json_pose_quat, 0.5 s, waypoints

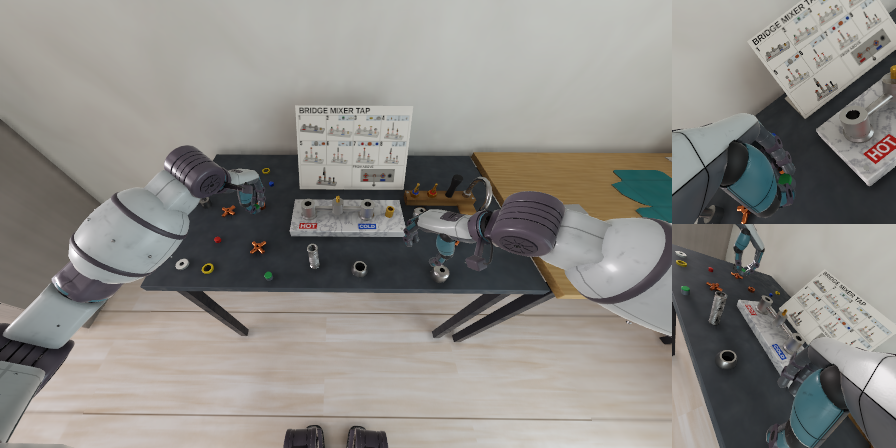R 524 -226 898, 1 0 -100, 83 55 1, 56, tips 22 20 153, 34 96 154, 9 96 154. L 685 266 890, 0 1 -100, -99 10 0, 10, tips 21 -42 153, 34 -73 155, 8 -72 154. Base. Head 1 52. Camera 203 1 1409, 62 1 -78, 2 -100 0
{"right": {"position": [0.524, -0.226, 0.898], "rotation": [0.005, 0.472, 0.881, 0.002], "gripper": 0.056, "thumb": [0.022, 0.020, 0.153], "index": [0.034, 0.096, 0.154], "middle": [0.009, 0.096, 0.154]}, "left": {"position": [0.685, 0.266, 0.890], "rotation": [0.003, -0.670, 0.742, 0.002], "gripper": 0.010, "thumb": [0.021, -0.042, 0.153], "index": [0.034, -0.073, 0.155], "middle": [0.008, -0.072, 0.154]}, "base": [0.000, 0.000, 0.000], "head": [0.017, 0.901]}

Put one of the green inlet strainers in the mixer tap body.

{"right": {"position": [0.524, -0.226, 0.899], "rotation": [0.004, 0.472, 0.881, 0.003], "gripper": 0.055, "thumb": [0.022, 0.020, 0.154], "middle": [0.009, 0.097, 0.155]}, "left": {"position": [0.710, 0.147, 0.918], "rotation": [0.002, -0.669, 0.744, 0.003], "gripper": 0.000, "thumb": [0.024, -0.053, 0.150], "index": [0.032, -0.064, 0.152], "middle": [0.009, -0.069, 0.153]}}
